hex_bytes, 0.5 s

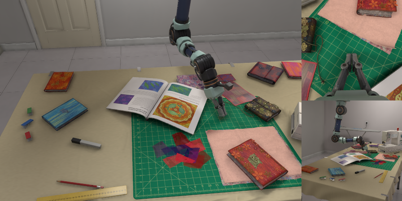R 311 723 750, 37 79 -48, -79 0 -61, 1. Camera 750, -1 65 76, 100 1 0

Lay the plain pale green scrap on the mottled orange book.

838AB34196807E59FEFEB
